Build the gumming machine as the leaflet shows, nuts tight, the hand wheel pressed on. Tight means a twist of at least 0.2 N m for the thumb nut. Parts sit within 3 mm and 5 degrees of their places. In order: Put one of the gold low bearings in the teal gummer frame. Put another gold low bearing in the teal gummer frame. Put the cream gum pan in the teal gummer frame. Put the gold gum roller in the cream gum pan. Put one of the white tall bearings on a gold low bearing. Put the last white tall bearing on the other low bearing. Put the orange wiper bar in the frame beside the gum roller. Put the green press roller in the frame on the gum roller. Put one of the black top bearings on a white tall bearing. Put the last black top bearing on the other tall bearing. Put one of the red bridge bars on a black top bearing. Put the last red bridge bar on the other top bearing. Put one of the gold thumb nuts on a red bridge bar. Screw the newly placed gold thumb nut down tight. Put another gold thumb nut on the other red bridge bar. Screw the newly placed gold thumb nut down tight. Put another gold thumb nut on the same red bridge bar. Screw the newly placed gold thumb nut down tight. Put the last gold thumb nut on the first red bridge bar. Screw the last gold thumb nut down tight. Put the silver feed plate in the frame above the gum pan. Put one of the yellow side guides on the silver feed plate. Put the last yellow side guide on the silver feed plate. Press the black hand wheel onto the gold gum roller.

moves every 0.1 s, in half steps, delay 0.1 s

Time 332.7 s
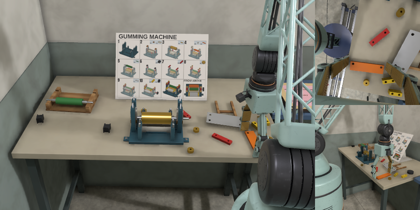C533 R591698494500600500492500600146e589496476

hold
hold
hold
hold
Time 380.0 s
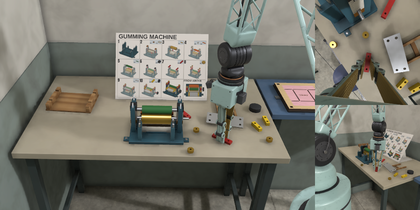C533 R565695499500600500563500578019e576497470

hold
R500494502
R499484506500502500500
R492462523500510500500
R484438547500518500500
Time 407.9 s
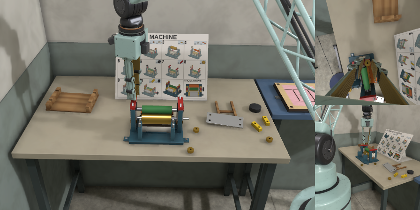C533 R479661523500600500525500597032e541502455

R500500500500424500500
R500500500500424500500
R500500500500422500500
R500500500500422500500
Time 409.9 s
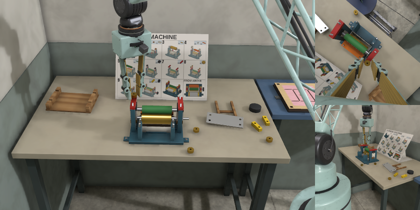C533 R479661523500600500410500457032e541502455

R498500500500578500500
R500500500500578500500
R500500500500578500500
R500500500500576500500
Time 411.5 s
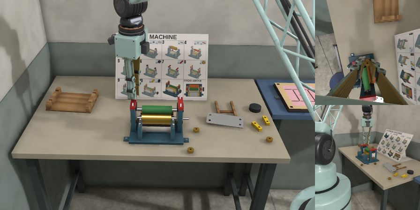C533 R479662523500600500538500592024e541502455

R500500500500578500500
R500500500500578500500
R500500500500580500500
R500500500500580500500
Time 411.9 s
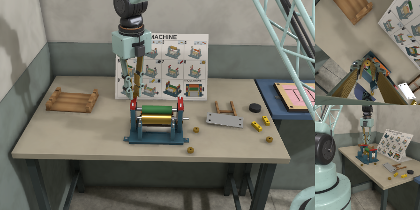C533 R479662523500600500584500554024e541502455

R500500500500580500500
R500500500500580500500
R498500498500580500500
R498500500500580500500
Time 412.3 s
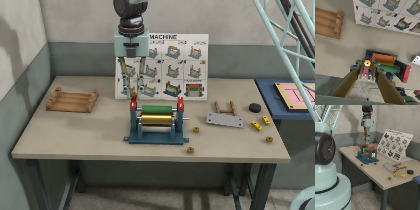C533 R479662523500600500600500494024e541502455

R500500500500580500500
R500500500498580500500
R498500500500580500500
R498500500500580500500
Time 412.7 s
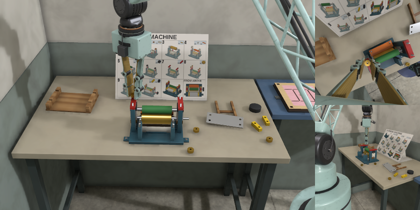C533 R479662523500600500577500437024e541502455

R498500500500580500500
R498500500500580502500
R498500500500580502500
R498500500500582500500
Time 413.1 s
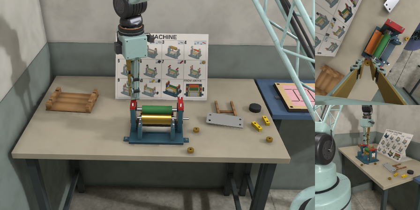C533 R479662523500600500526500403024e541502455

R498500500500580500500
R498500500500580502500
R498500500500580502500
R498500500500542500510
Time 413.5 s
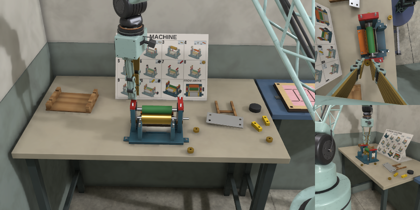C533 R479662523500600500464500407024e541502456

R498500500500476500509
R498500500500432502500
R498500500500418502500
R500500500500418500500
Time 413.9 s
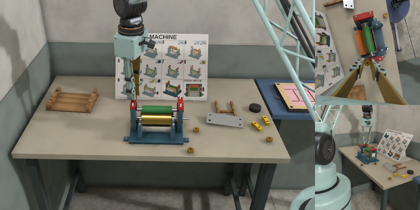C533 R479662523500600500469500405032e541502456

R500500500500418500500
R500500500500420500500
R502500500500420500500
R500500500500420500500
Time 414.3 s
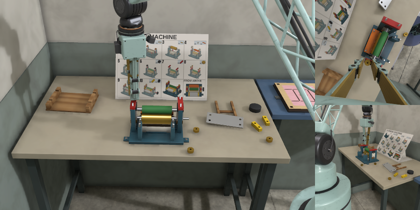C533 R479662523500600500531500405033e541502455

R500500500500420500500
R500500500500420500500
R500500500500420500500
R500500500500420500500
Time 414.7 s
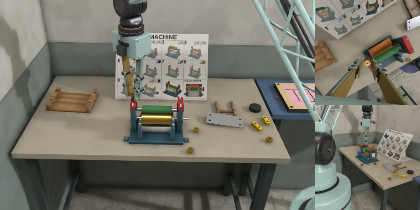C533 R479662523500600500581500442033e541502455

R500500500500420500500
R500500500500420500500
R500500500500418500500
R500500500500420500500
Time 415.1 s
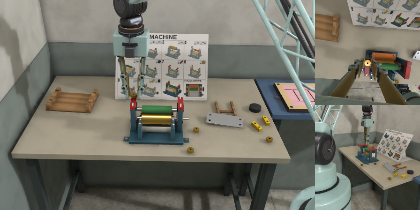C533 R479662523500600500600500500033e541502455

R500500500500422500500
R500500500500422500500
R500500500500422500500
R500500500500424500500
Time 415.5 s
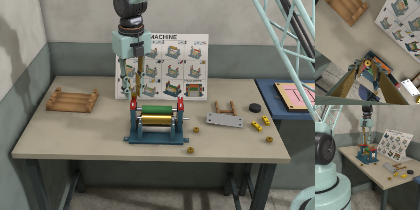C533 R479662523500600500581500558033e541502455

R500500500500424500500
R500500500500422500500
R500500500500422500500
R500500500500422500500
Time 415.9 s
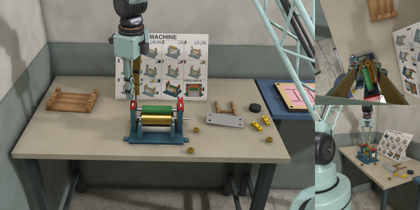C533 R479662523500600500534500594033e541502455

R500500500500422500500
R500500500500424500500
R500500500500424500500
R500500500500424500500
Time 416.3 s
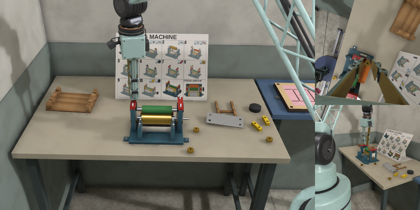C533 R479662523500600500475500597033e541502455

R500500500500422500500
R500502500500422500500
R500500500500424500500
R500500500500424500500
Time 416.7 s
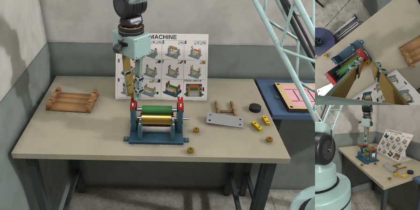C533 R479662523500600500424500565033e541502455

R500500500500422502500
R500500500500422502500
R502500500500422500500
R500500500500424500500
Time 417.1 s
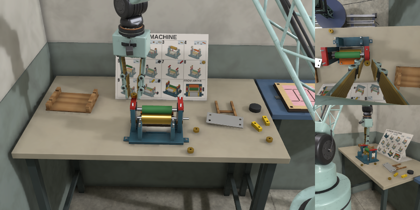C533 R479662523499600500401500511033e541502456

R500500500500424500500
R500500500500426500500
R500500500500452500500
R500500500500484500500
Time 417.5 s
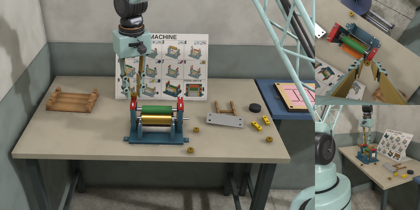C533 R479662523500600500412500453033e541502456

R500500500
hold
R500500500500504500480
R500500500500530500500
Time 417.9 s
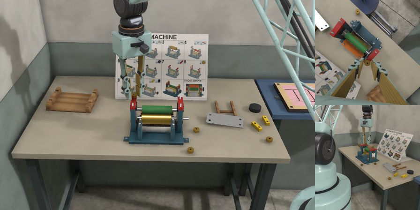C533 R479662523500600500415500447033e541502456

R500500500500562500500
R500500500500576500500
R500500500500578500500
R500500500500578500500
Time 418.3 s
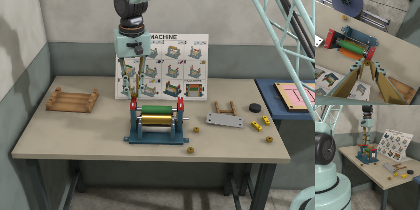C533 R479662523500600500401500483024e541502456

R498500500500578500500
R498500500500578500500
R498500500500578500500
R498500500500578500500
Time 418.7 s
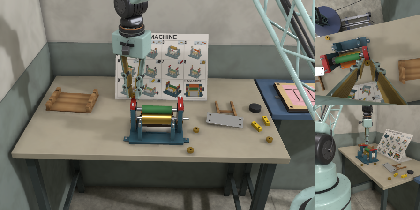C533 R479662523500600500410500543023e541502456

R498500500500576500500
R498500500500576500500
R498500500500578500500
R498500500500578500500
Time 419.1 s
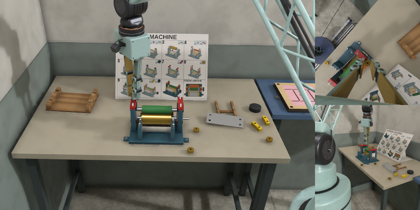C533 R479662523500600500450500586023e541502455

R498500500500578500500
R498500500500578500500
R498500500500578500500
R498500500500576500500
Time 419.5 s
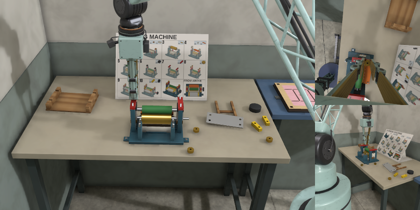C533 R479662523500600500508500600023e541502455

R498500500500576500500
R498500500500578500500
R498500500500578500500
R500500500500578500500
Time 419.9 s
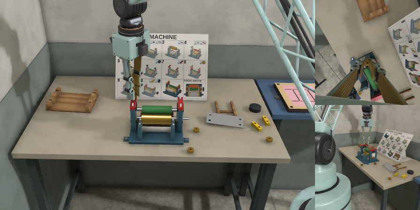C533 R479662523500600500563500578023e541502455

R500500500500578500500
R498500500500578500500
R498500500500578500500
R498500500500576500500
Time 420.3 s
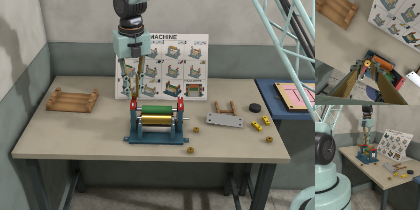C533 R479662523500600500596500528023e541502456

R500500500500578500500
R500500500500580500500
R500500500500580500500
R498500500500580500500
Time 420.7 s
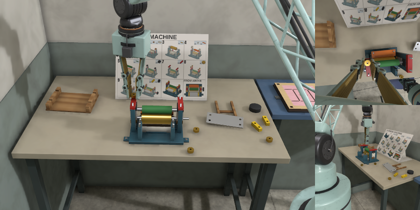C533 R479662523500600500595500468023e541502456

R498500500500580500500
R500500500500580500500
R500500500500580500500
R500500500500580500500
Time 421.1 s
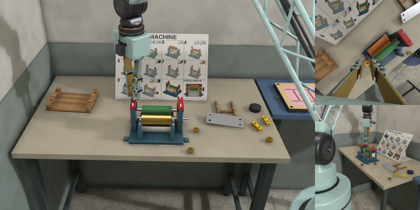C533 R479662523500600500558500418023e541502456

R498500500500580500500
R498500500500580500500
R500500500500580500500
R500500500500580500500
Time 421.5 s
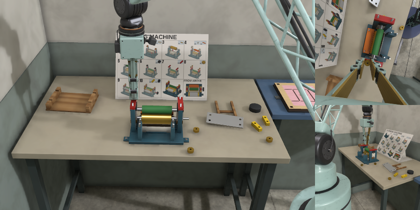C533 R479662523500600500499500400023e541502456

R500500500500578500500
R498500500500562500510
R498500500500504500509
R498500500500444500500
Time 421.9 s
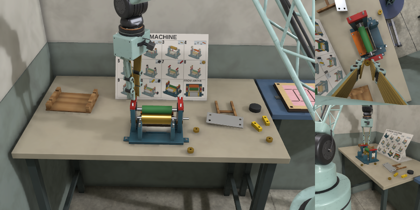C533 R479662523500600500446500416023e541502456

R500498498500420500500
R502500500500418500500
R502500500500420500500
R500500500500420500500
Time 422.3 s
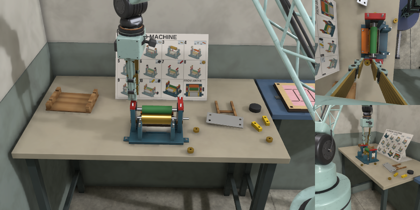C533 R479662523500600500494500400033e541502456

R500500500500420500500
R500500500500420500500
R500500500500420500500
R500500500500420500500
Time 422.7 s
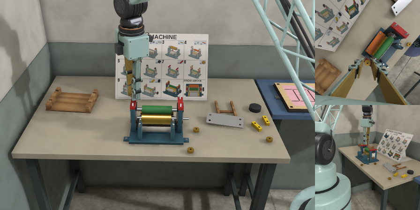C533 R479662523500600500553500415032e541502456

R500500500500420498500
R500500500500418498500
R500500500500420500500
R500500500500420500500
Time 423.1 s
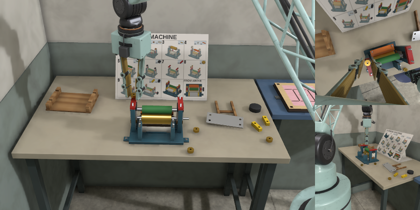C533 R479662523501600500593499463032e540502455

R500500500500420500500
R500500500500420500500
R500500500500420500500
R500500500500422500500
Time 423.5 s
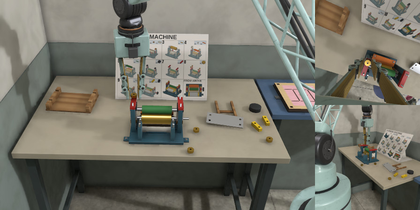C533 R479662523500600500597500524033e541502455

R500500500500424500500
R500500500500422500500
R500500500500422500500
R500500500500424500500
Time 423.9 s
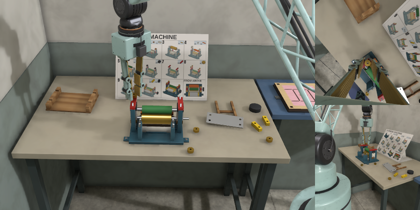C533 R479662523500600500566500575032e541502455

R500500500500424500500
R500500500500422500500
R500500500500422500500
R500500500500422500500
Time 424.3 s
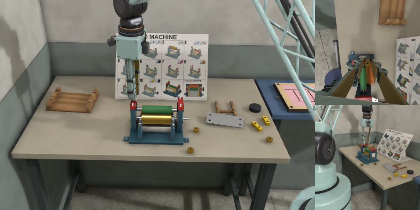C533 R479662523500600500511500599032e541502455

R500500500500424500500
R500500500500424500500
R500500500500422500500
R500500500500422500500
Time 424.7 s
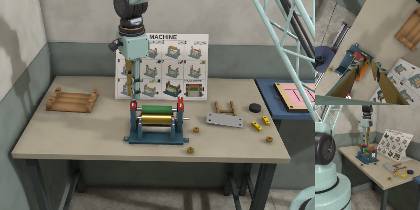C533 R479662523500600500453500588032e541502455

R500500500500424500500
R500500500500424500500
R500500500500422500500
R500500500500422500500
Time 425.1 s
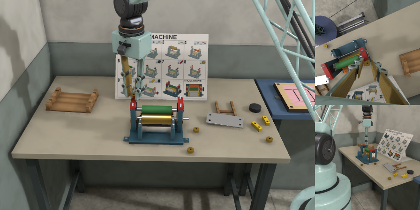C533 R479662523500600500411500546032e541502455

R500500500500422500500
R500500500500422500500
R500500500500424500500
R500500500500424500500
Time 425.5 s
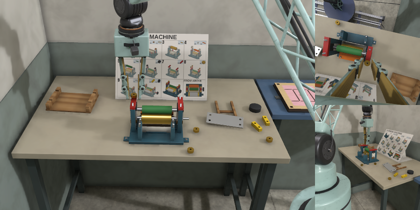C533 R479662523500600500401500487032e541502456

R500500500500440500500
R500500500500472500500
hold
hold
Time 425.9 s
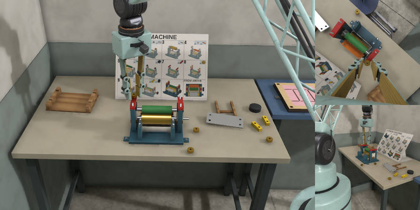C533 R479662523500600500415500447032e541502456

R500500500500536500480
R500500500500568500500
R500500500500578500500
R500500500500578500500
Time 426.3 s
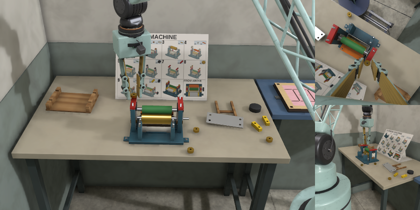C533 R479662523500600500404500471030e541502456

R498500500500578500500
R500500500500578500500
R500500500500578500500
R500500500500576500500
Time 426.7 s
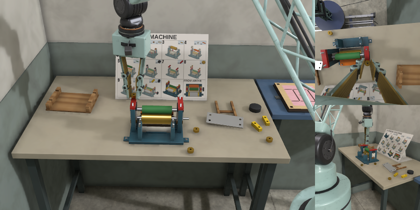C533 R479662523500600500405500531023e541502456

R500500500500576500500
R500500500500578500500
R500500500500578500500
R500500500500578500500
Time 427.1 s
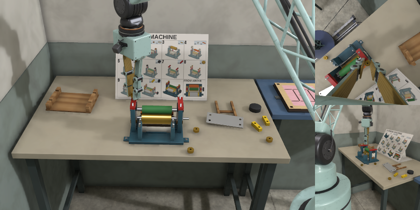C533 R479662523500600500439500579023e541502456

R500500500500578500500
R500500500500578500500
R500500500500578500500
R500500500500576500500
